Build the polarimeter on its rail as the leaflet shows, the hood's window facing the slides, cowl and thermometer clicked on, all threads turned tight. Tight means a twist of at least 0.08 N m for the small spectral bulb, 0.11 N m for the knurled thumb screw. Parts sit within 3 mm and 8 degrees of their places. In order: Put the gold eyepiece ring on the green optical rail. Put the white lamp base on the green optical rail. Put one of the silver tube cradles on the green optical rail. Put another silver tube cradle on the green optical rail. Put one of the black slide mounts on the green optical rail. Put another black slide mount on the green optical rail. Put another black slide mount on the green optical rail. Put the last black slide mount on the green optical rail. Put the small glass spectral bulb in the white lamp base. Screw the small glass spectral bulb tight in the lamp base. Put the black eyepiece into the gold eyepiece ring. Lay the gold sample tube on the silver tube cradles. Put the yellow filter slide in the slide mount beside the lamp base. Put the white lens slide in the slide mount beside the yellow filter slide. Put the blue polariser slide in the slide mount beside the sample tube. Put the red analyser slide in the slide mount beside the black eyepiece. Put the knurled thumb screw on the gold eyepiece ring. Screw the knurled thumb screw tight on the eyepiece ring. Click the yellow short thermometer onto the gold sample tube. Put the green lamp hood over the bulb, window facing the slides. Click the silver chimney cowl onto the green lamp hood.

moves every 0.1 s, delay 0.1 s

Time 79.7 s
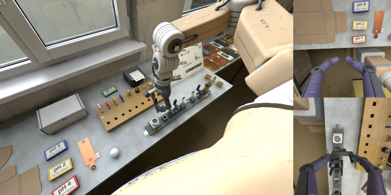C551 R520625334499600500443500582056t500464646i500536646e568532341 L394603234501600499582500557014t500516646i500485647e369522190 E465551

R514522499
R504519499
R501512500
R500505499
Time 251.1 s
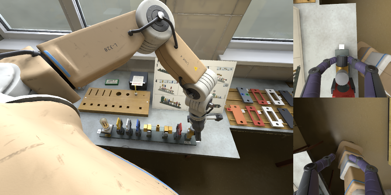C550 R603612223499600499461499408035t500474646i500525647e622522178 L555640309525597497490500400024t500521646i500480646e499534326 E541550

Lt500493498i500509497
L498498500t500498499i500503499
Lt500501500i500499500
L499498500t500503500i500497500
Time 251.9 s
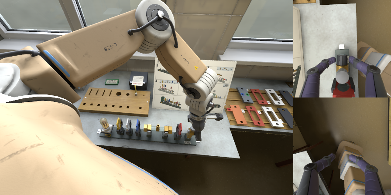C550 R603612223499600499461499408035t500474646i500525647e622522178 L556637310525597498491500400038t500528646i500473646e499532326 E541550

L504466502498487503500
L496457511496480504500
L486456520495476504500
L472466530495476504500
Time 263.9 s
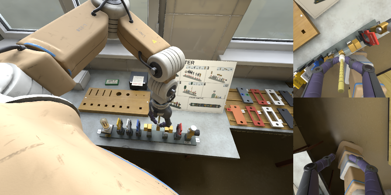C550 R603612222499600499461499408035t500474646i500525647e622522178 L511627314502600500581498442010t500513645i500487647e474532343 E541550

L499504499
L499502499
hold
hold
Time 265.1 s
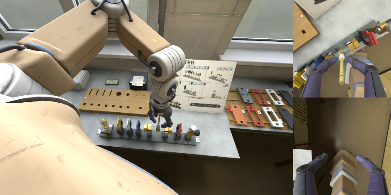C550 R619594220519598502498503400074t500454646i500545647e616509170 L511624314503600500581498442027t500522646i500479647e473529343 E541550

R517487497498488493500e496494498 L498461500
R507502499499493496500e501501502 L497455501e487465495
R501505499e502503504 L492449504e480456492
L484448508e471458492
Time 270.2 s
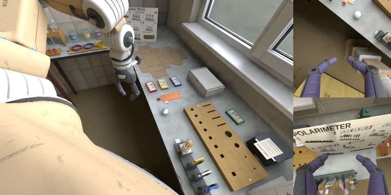C550 R625592220525597503510500400074t500454646i500545647e616508169 L479600331500600499582500442026t500521646i500479646e430513342 E541550

B503501521
B502500512
hold
hold
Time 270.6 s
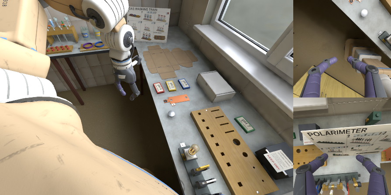C550 R625592220525597503510500400074t500454646i500545647e616508169 L479600331500600499582500442026t500521646i500479646e430513342 E541550

hold
hold
hold
E496500
E479501
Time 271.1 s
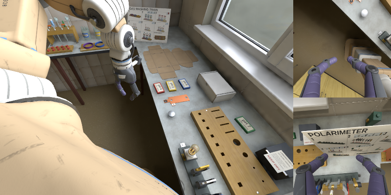C550 R625592220525597503510501400074t500454646i500545647e616508169 L479600331500600500582500442026t500521646i500479646e430513342 E541550

E450501
E416502
E385503
E363503
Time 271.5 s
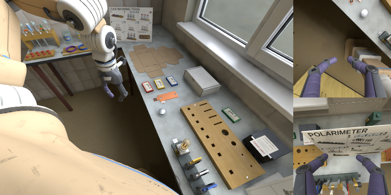C551 R623592248524597508531501405074t500454646i500545647e626508196 L457599325500600499592500461026t500521646i500479646e407513324 E529551

E353503
E358503
E375503
E404502
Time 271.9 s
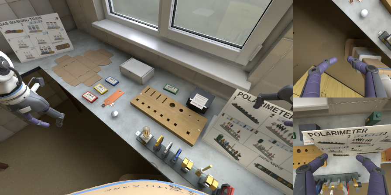C551 R590592316515597521580501439074t500454646i500545647e622508275 L410599285500600499598500521026t500521646i500479646e368513255 E494551

E439501
hold
hold
hold
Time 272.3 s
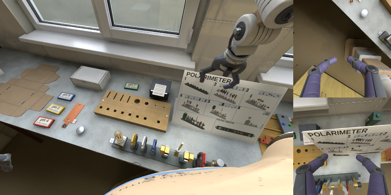C552 R564592337509597524593501463074t500454646i500545647e605508306 L398599259500600499589500546026t500521646i500479646e366513220 E479552

hold
hold
hold
R501493499
R502487500
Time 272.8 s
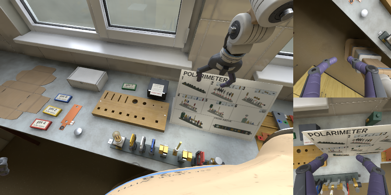C552 R563591338509597524593501464074t500454646i500545647e605507306 L398599258500600499589500546026t500521646i500479646e366513219 E478552

R507478505
R514474512e506489487
R526483523e510496488
R536497532
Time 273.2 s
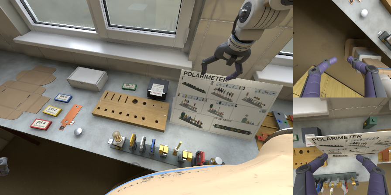C552 R569583343508597524593501464074t500454646i500545647e608505302 L398599258500600500589500546026t500521646i500479646e366513219 E478552

R542509536
R545514537
R547515533
R548515528
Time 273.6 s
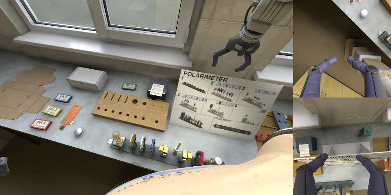C552 R587588358508597523593501464074t500454646i500545647e613513301 L398599258500600499589500546026t500521646i500479646e366513219 E478552

R551515524
R552515519e509520499
R555516514e511525497
R556519509e509524498
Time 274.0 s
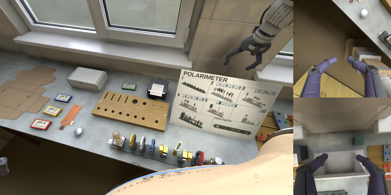C552 R608595367508597523593501464074t500454646i500545647e618522300 L398599258500600500589500546026t500521646i500479646e366513219 E478552

R553524506501501498500e506523500
R547530505e503521502
R539539503e501522504
R530546502e498523507
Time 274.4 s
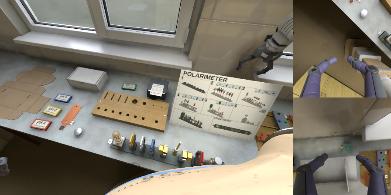C552 R628608370509597523593501463074t500454646i500545647e619531301 L398599258500600500589500546026t500521646i500479646e366513219 E478552

R518544501
R510539500
R504528499
R500517498
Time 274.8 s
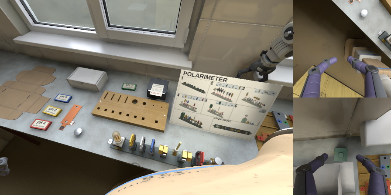C552 R634626370509597523593500463074t500454646i500545647e617538304 L398599258500600499589500546026t500521646i500479646e366513219 E478552

R499507498
hold
hold
hold
hold
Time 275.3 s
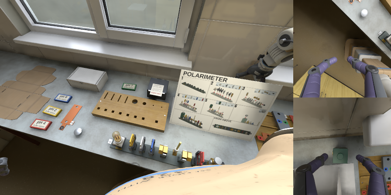C552 R634627370509597524593500463074t500454646i500545647e618539304 L398599258500600499589500546026t500521646i500479646e366513219 E478552

hold
R498497499
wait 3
R497501498
R494506497
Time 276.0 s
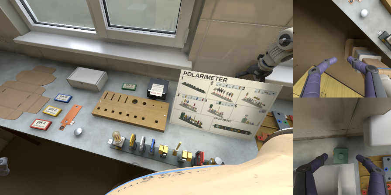C552 R633627370509597524593500463074t500454646i500545647e617539304 L398599258500600499589500546026t500521646i500479646e366513219 E478552

R493514496
R495521496
R497523498
R499520499
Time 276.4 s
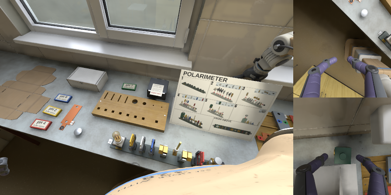C552 R631635370510597524593500463074t500454646i500545647e616542305 L398599258500600499589500546026t500521646i500479646e366513219 E478552

R499514499
R500509498
R500503498
hold
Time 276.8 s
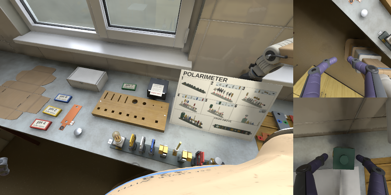C552 R631641370509597524593500463074t500454646i500545647e615544306 L398599258500600499589500546026t500521646i500479646e366513219 E478552

hold
R501499498t500505500i500495500
R502501497
Rt500505500i500495500
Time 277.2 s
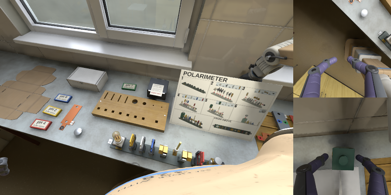C552 R632642369509597524593500463066t500459646i500541647e615544306 L398599258500600499589500546026t500521646i500479646e366513219 E478552

Rt500505500i500495500
Rt500505500i500495500
Rt500505500i500495500
R500498498t500505500i500495500
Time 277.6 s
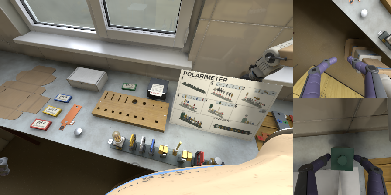C552 R632642369509597524593500463056t500464646i500537647e615544306 L398599258500600499589500546026t500521646i500479646e366513219 E478552

Rt500505500i500495500
Rt500505500i500495500
Rt500499500i500495500
Rt500504499i500492498
R499497499t500514497i500480495
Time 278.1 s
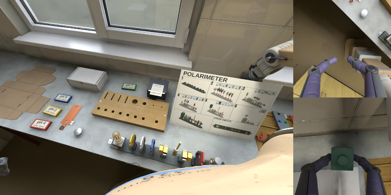C552 R632642369509597524593500463049t500467646i500532647e615544306 L398599258500600499589500546026t500521646i500479646e366513219 E478552

R498493499501500500500t500523493i500470490
R496486499501501500500t500524493i500469489
R488478498501506502500t500524492i500467488
R478470499501512504500t500523493
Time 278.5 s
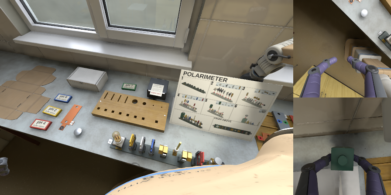C552 R630637369509597524592501460046t500469646i500531646e617542304 L398599258500600499589500546026t500521646i500479646e365513219 E478552

R469462499500517505500
R463457499500520506500
R460455499500522506500
R460455499500522506500
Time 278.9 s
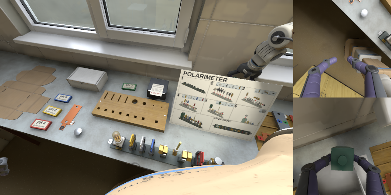C552 R614619369508597523574509434046t500469646i500531646e618537303 L398599258500600499589500547026t500521646i500479646e366513219 E478552

R461455499500522506500
R460454499500522506500
R460455499500522506500e483478514
R459454500500522506500e479466513
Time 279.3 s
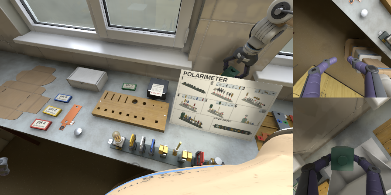C552 R600603370507597522552515416046t500469646i500531646e614530306 L398599258500600499589500546026t500521646i500479646e366513219 E478552

R459454499500522506500e475459512
R460454498500523506500e473460510
R460454498500523506500e470460508
R460457497499522506500e467462506
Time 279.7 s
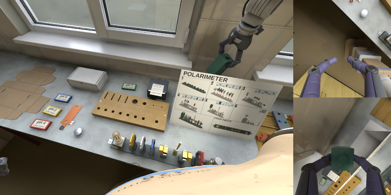C552 R581582370505598520517519403046t500469646i500531646e605514310 L398599258500600499589500546026t500521646i500479646e366513219 E478552

R457459493499523506500e466464503
R455465488499524506500e467467500
R452472483498525506500e465469499
R451479478496525505500e464473498
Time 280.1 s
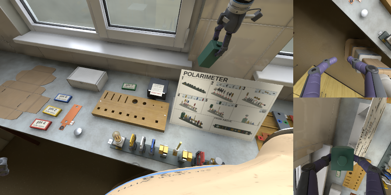C552 R565570366504598517485518403046t500469646i500531646e592499309 L398599258500600499589500546026t500521646i500479646e366513219 E478552

R451488473495525504500e467479499
R452495470495524504500e471485499
R452499467495523504500e473490501
R452502466494523504500e473492501
